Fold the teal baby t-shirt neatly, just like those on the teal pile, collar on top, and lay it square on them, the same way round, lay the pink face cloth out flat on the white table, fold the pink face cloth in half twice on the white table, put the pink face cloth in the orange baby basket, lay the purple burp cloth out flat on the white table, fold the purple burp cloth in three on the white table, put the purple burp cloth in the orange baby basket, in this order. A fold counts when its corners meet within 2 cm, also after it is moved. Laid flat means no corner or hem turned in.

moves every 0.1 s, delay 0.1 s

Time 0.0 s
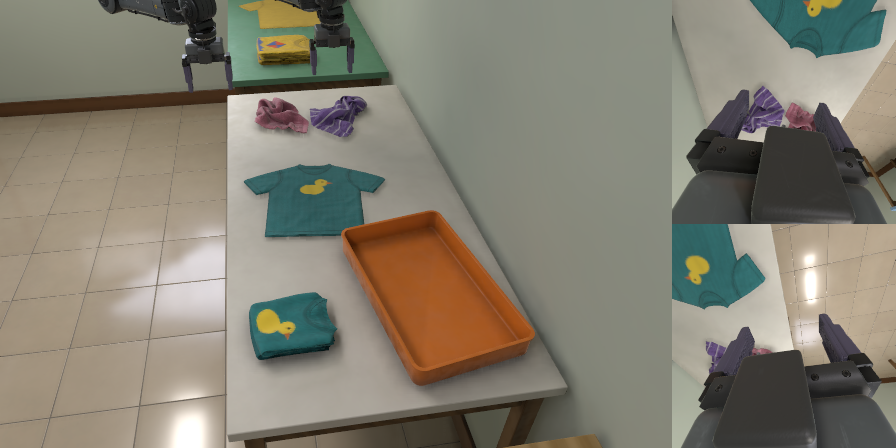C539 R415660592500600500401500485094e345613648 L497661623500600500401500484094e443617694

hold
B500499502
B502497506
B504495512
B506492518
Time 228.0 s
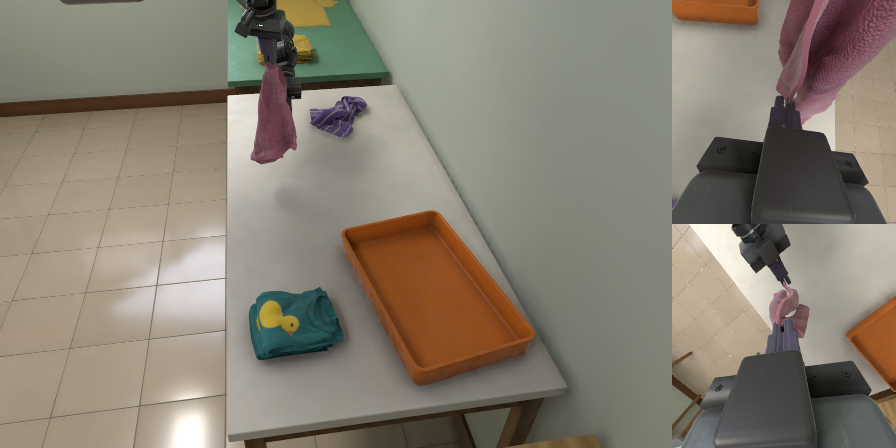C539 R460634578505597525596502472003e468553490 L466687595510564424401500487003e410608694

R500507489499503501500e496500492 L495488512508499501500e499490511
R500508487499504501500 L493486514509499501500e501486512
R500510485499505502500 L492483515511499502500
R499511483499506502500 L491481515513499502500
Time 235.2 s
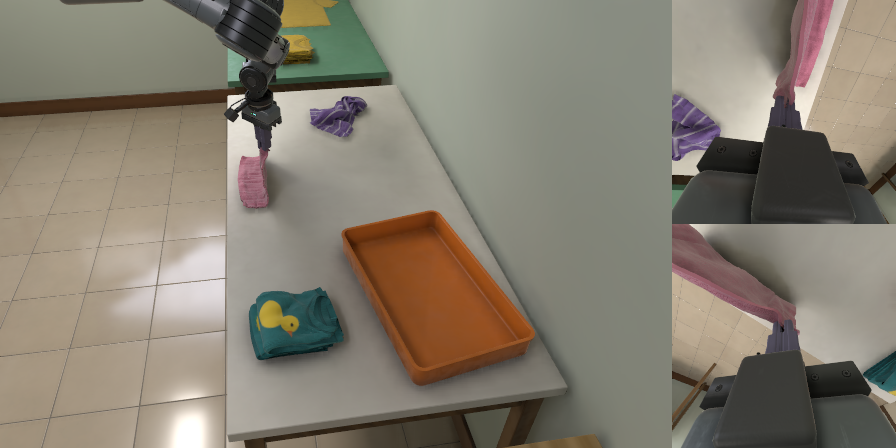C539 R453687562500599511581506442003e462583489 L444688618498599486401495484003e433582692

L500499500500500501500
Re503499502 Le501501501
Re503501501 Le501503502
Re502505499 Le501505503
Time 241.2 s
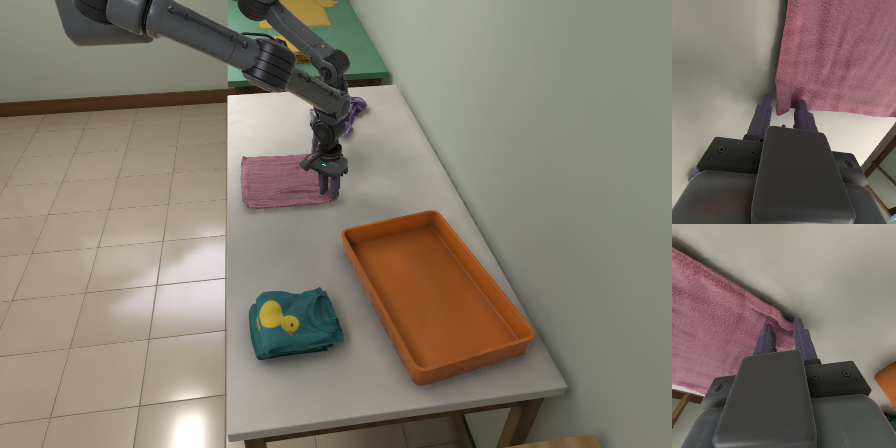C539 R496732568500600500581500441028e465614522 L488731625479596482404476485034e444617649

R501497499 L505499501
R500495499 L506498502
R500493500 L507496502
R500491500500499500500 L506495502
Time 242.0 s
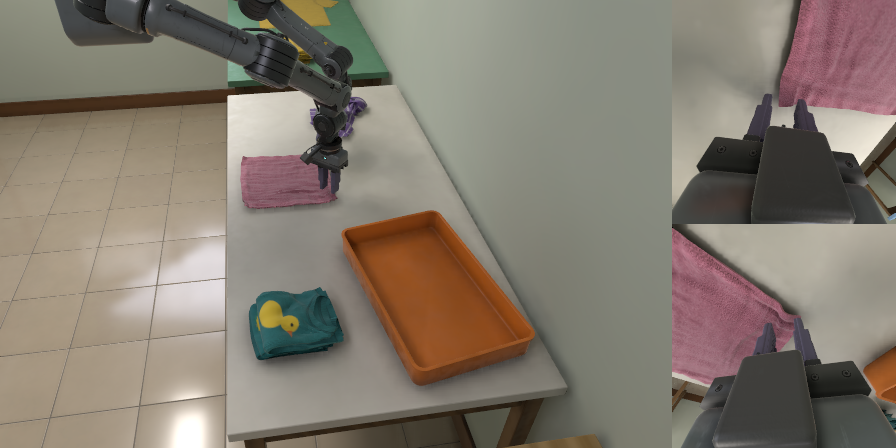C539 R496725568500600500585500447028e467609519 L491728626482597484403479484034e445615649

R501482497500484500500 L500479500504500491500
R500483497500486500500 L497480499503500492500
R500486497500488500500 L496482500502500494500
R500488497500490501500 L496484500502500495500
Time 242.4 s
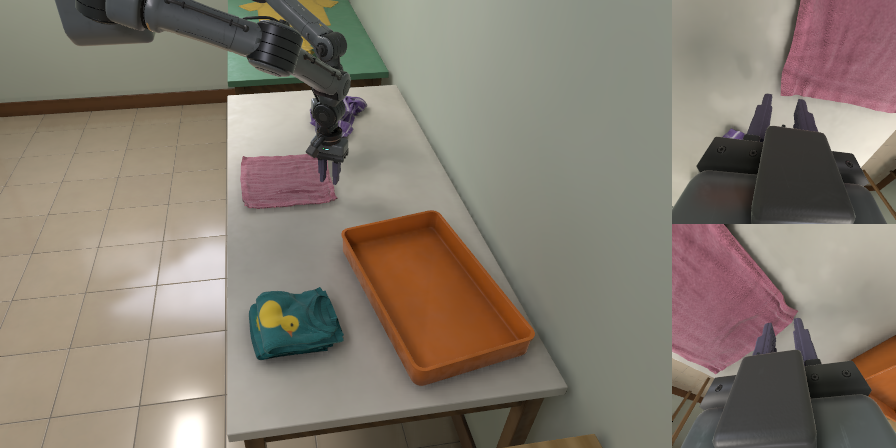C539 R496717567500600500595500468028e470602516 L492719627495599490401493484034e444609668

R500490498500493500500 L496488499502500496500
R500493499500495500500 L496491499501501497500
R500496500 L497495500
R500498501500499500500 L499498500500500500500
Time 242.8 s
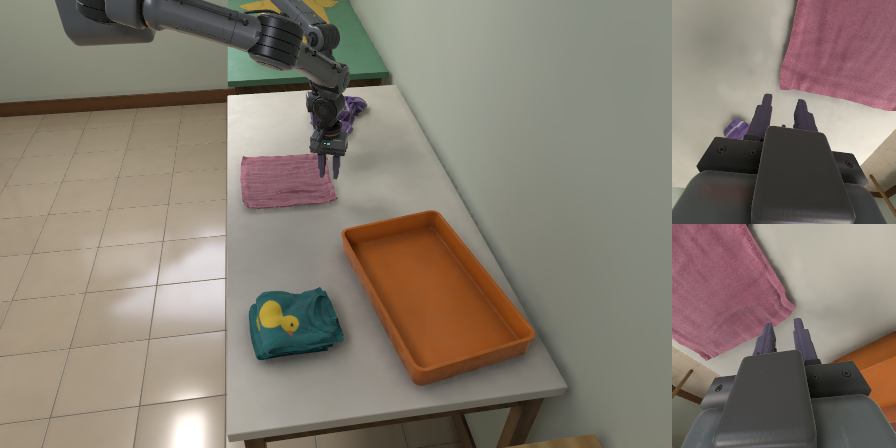C539 R496713566500600500598500480028e471598514 L490713626502600493401500484034e443606675

hold
hold
R500504500500498500503 L499505499501500500497
R500508500500496500500 L498509498
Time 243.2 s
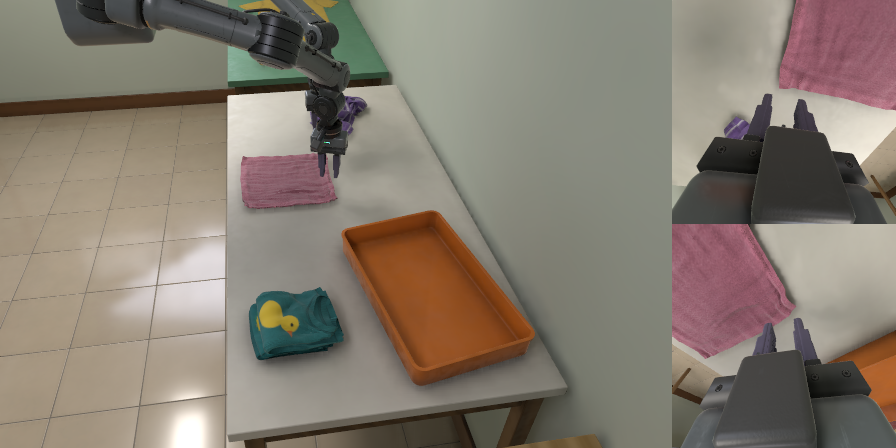C539 R496713567500600500598500481028e471598514 L490712626502600493401500484034e443606675

R499512500500494500500 L497511497501500501500
R499514500500493500500 L497513497
R498516501500490500500 L497516496502500500500
R498518501500488500500 L496519496503500500500
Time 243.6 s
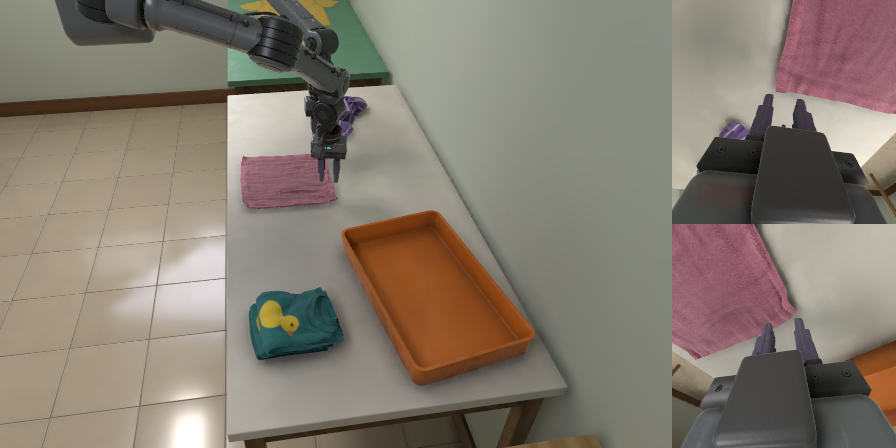C539 R496717567500600500599500490031e470600516 L489717625501600494401500484031e443608672

R498520500500487500500 L496520495503500500500
R499519500500486500500 L498519496503500500500
R500517500500489500500e496513507 L499517499
R500515500500494500500 L499515500501500500500
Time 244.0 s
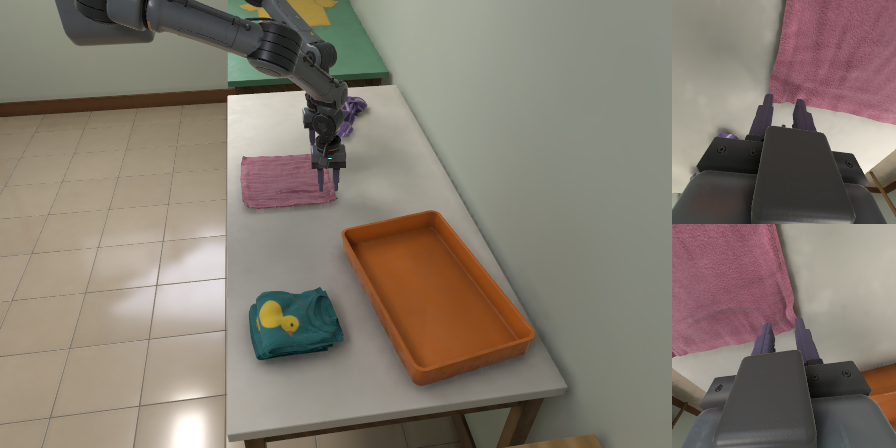C539 R495727567500600499599500512031e468606521 L487727623500600499401500484031e443614664

R500513500500497500500 L499513500
R500510500 L500510499
R500507500 L501507500
R500505500 L500505500
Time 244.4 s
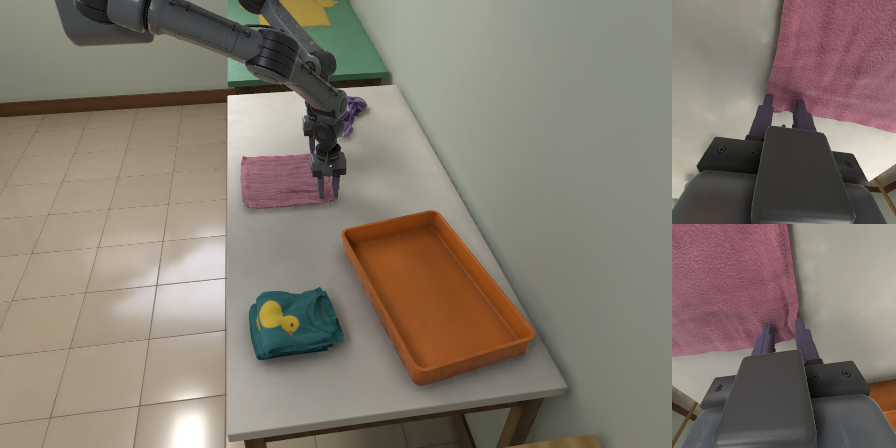C539 R495732567500600499599500516031e467609523 L487731623500600500401500484031e442617662

R500503500 L500504500
R500503500 L500503500
hold
hold
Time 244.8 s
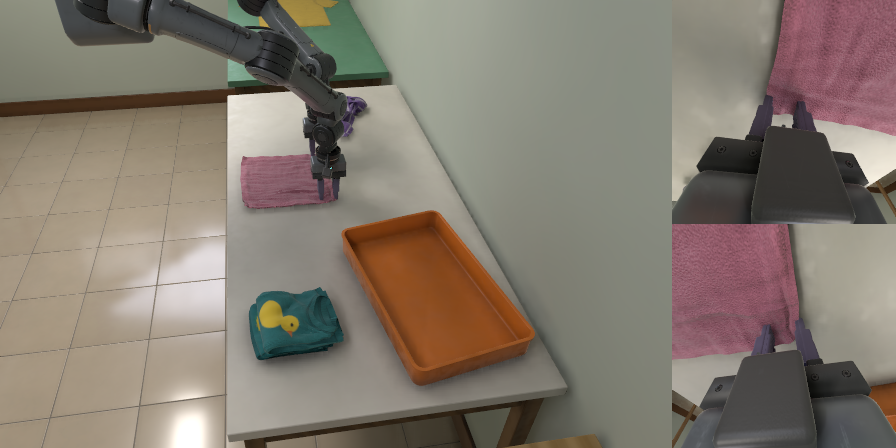C539 R495733567500600499599500516031e467610523 L487733623500600500401500484031e442618661

R500503500500500500497 L500502500500500500497
R500502500500500500496 L499502500500500500496
R500502500500500499508 L499502500500500500508
hold
R499502500500501500497 L499502500500500500497
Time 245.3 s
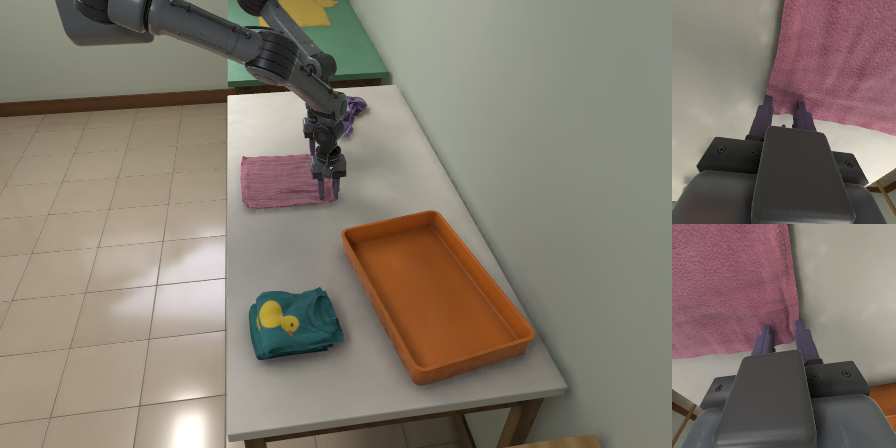C539 R495733567500600499599500516029e467610523 L487733623500600500401500484029e442618661

hold
hold
L499502500500500500496
hold
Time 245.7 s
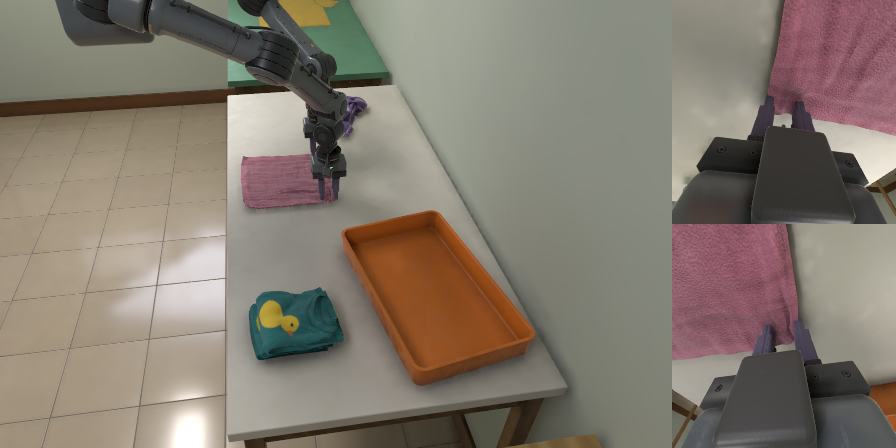C539 R496733567500600499599500515029e467610523 L487733623500600499401500484026e442618661

R499503500500500500497 L499502500500500500497
hold
R499502499501500500497 L499502501501500500497
hold
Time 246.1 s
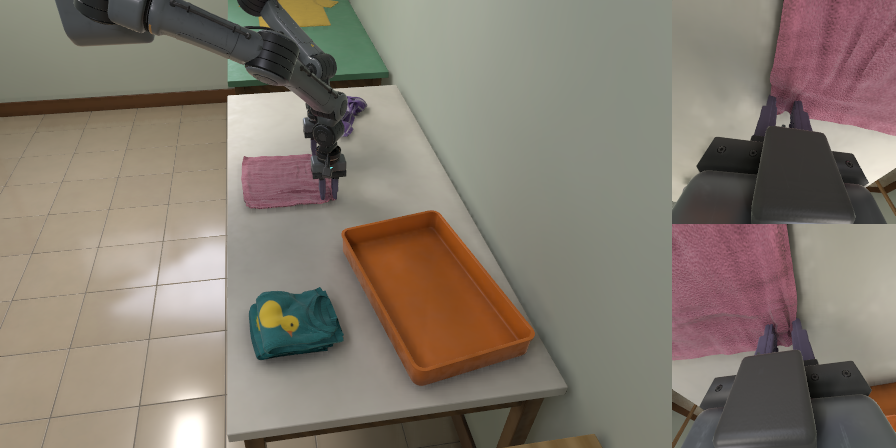C539 R496733567500600499599500516024e467611524 L487733623500600499401500484022e442618661

R499503499500500500497 L499502501500500500497
hold
R499502499500500500497 L499502501500500500497
hold
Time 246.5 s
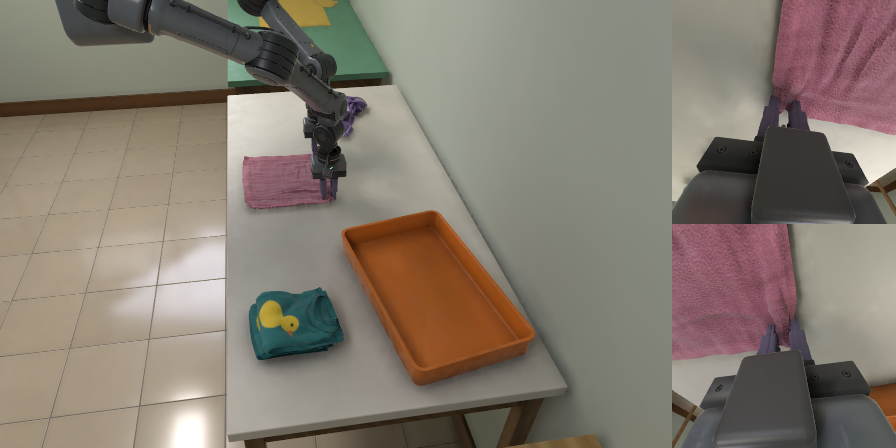C539 R496733567500600500599500516019e467610523 L487733623500600500401500485017e442618660

R499503499500500500497 L500502501500500499497
hold
R499502499499500499497 L499502501501500500497
hold
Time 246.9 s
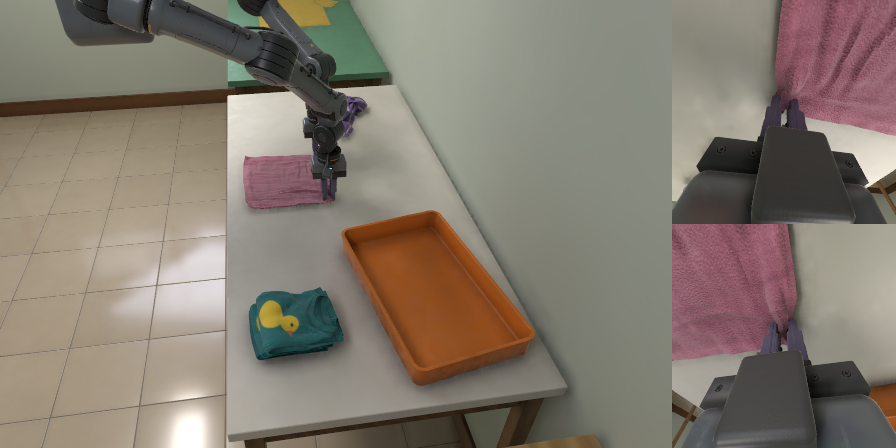C539 R496733567500600500599500516014e467610523 L487733623501600499401500485013e442618661

R499503499500500500497 L499502501500500500497
hold
R499502500500500500497
hold
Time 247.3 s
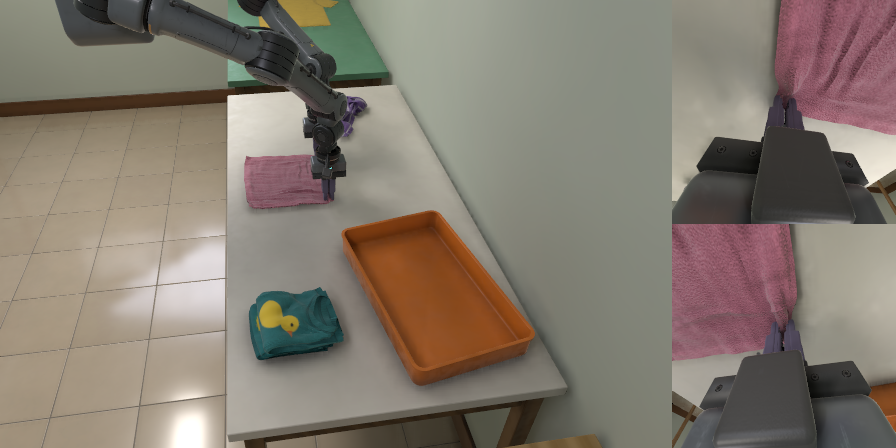C539 R496733567500600500599500516008e467610523 L487733623500600499401500485007e442618661

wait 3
R499503499500500500508 L498502500
R498503499
hold
R497503499 L497502500
R496503499 L496502500
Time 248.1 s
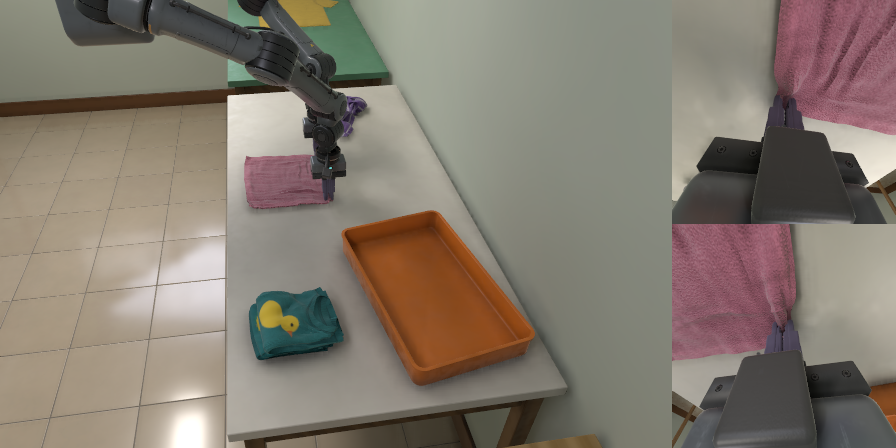C539 R495733567500600500599500516005e467610523 L487733623501600500401501485007e442618661

R495503499 L495503500
R494503499 L495503500
R494503499 L494502500
R494503499
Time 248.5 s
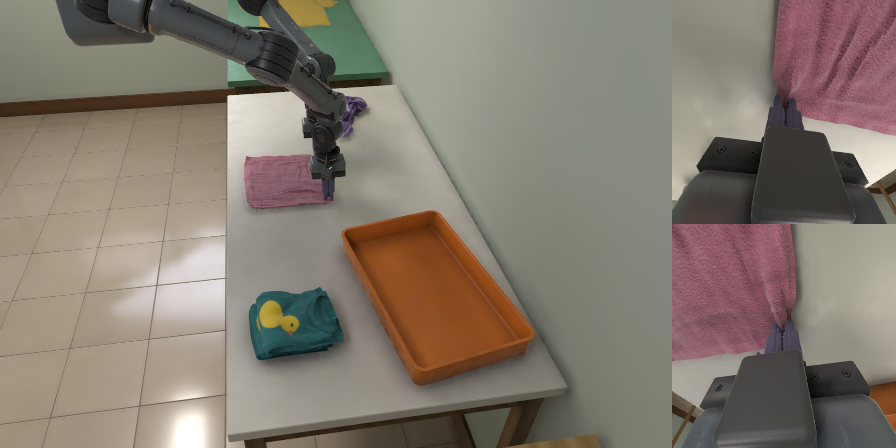C539 R495733567501600500599499516005e467610522 L487733623501600500401501485006e442618662

R494503499 L495503500
R494503499 L495503500
R494503499 L494502500
R494503498
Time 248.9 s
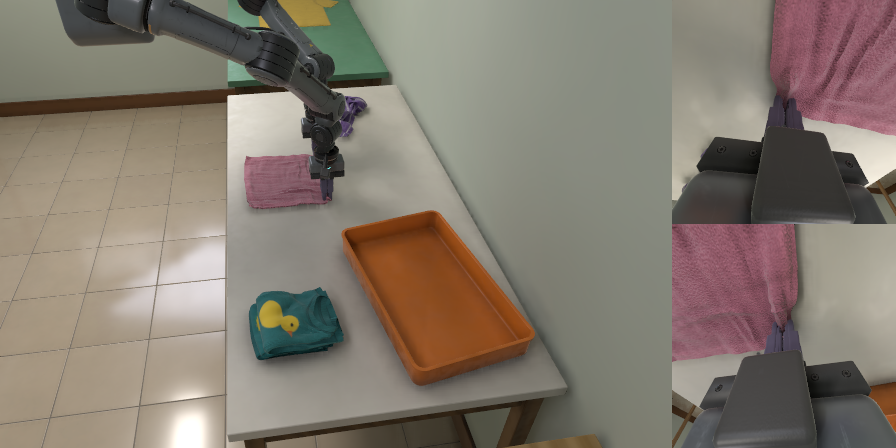C539 R494733567501600500599499516005e467610522 L486733623501600500401501485006e441618662

L495503500
R495503499
hold
hold
hold
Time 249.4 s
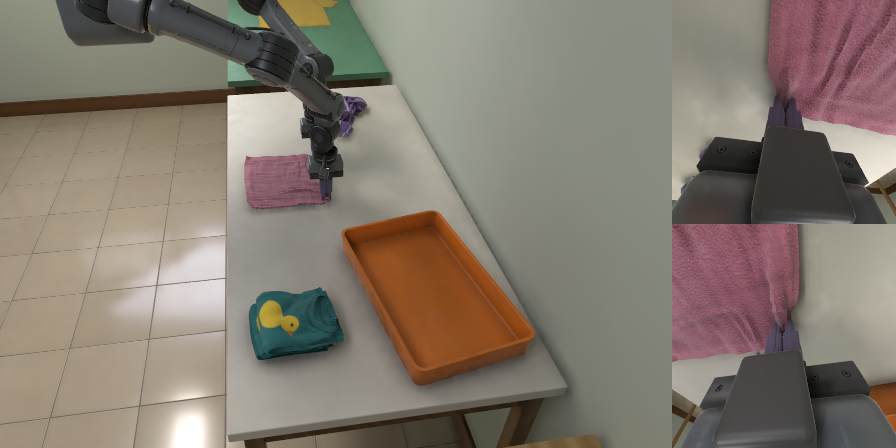C539 R494733567501600500599499516005e467610521 L485733623501600500401501485006e441618663

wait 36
R496501499500500500504 L496501500500500500497
R496499499500500499500 L496499500500500499500
R497498499500501498500 L496497500501500498500
R499496499501500498500 L499495500501500498500e501494505
R500494500501500497500 L500494500500500498500e501494506
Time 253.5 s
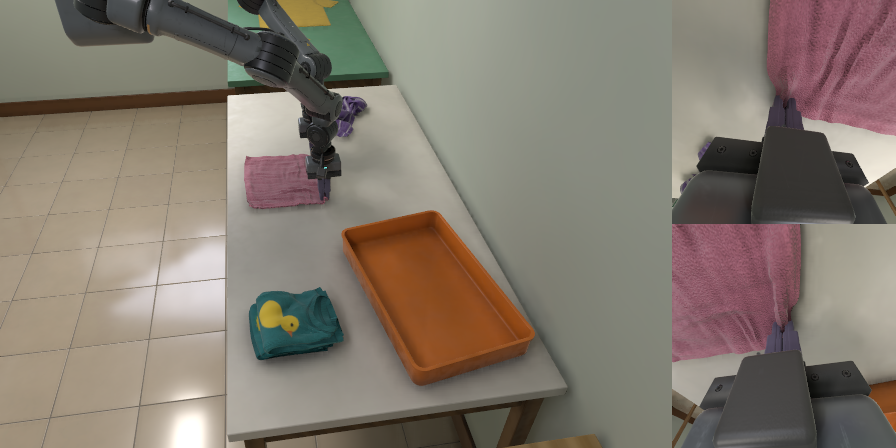C539 R492732566502600500599498516005e467610520 L484732623503600500401503485004e441617665

R500493500500500497500 L499494500500500497500e500495508
R498493500500500497500 L498494501501499496500
R497492500501500496500 L497492500501499496504
R497491499501500495500 L497490499501500496500
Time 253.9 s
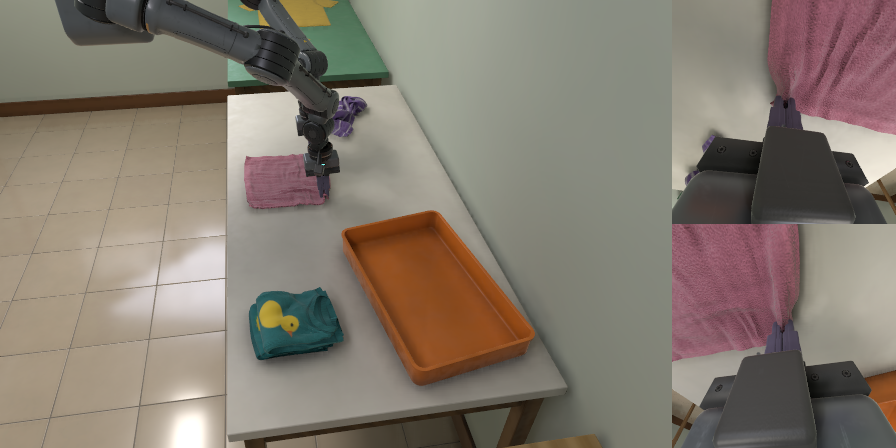C539 R492729566507600500599493516005e468607517 L484729623508600501402508484004e441615668

R497489499501500494500 L496489499501500495500
R495487499501500492500 L494487499501500492500
R492486499501500490500 L491485499501500490500
R487483498502500488500 L487483498502500488500
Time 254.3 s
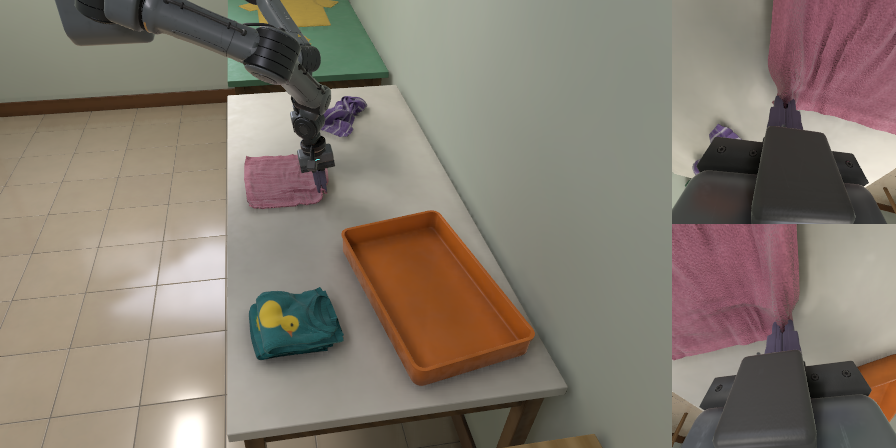C539 R490723566518598502597482515005e468603509 L481723622518598503403519484004e439612676

R483481497503500486500e500490483 L484482498502500486500
R480483496503500485500e498496484 L480484497502500485500
R478486497502500485500e492510481 L478486497503500485500
R475490497502500484500 L475489495503500484500
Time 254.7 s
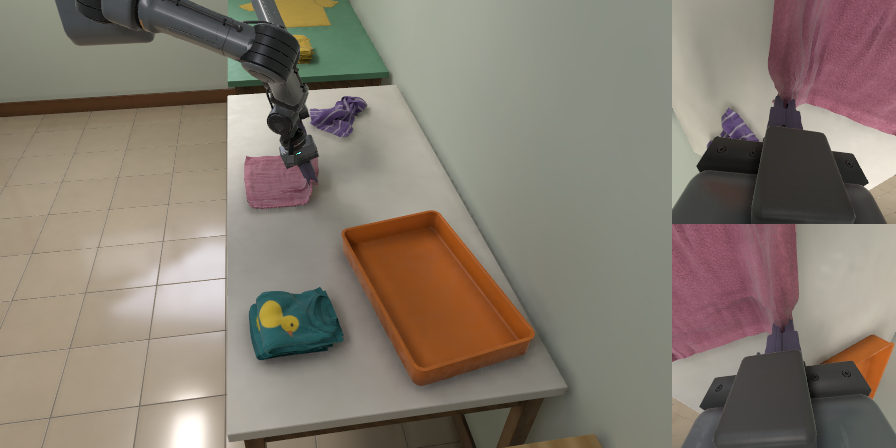C539 R484716565536593506592464514005e468601503 L475716622536593505408536485004e437611682

R473492496503500483500 L473492495503500483500
R472494496503500483500 L472495496503500483500
R473497496502500484500 L473497496502500485500
R480500496501500488500 L479500497502500488500
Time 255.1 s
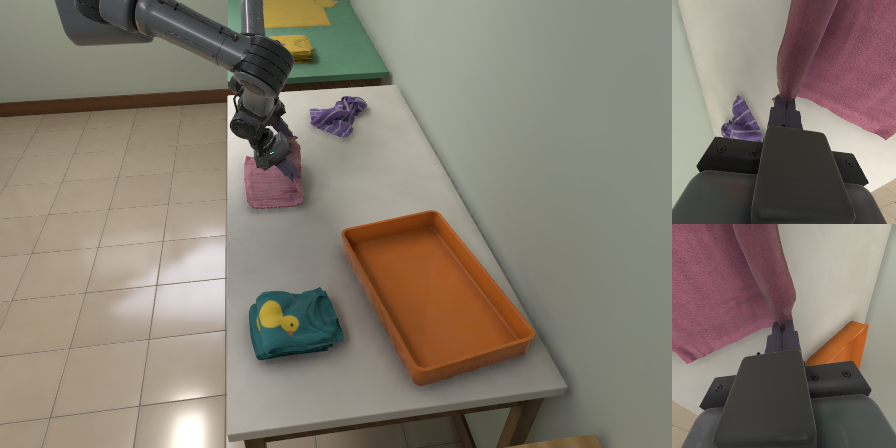C539 R472712563557581509580442513004e466606500 L463712619558581509420559487004e435613683

R486502497501500492500 L486502498502500491500
R488504497501500494500e503503531 L490503498501500493500
R488505497501500493500e500509536 L489504498501500494500
R486506499501500491500e493521530 L485507498502500493500
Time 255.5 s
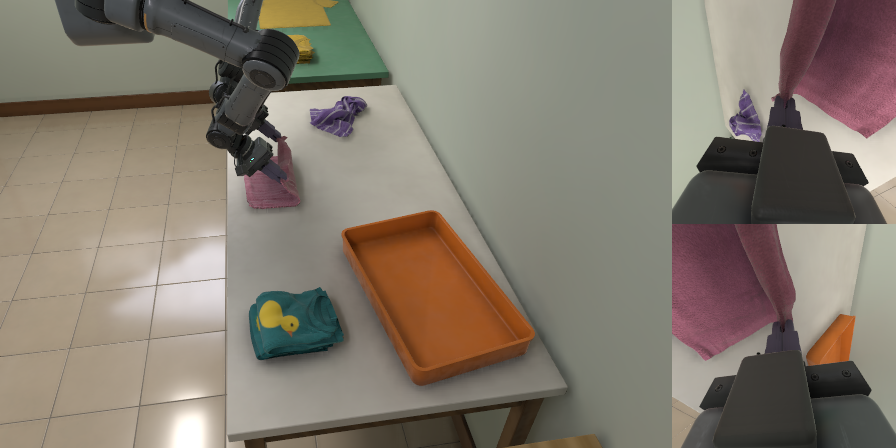C539 R464713561568572510571431511004e468606513 L455713618569571511430570488004e439614675

R481509498501500490500e485534517 L479510497502500490500
R479512496501500490500e481538509 L478512496502500489500
R480513497502500490500e479536506 L480514496502500491500
R484513499502500491500e479531506 L484513498501500492500
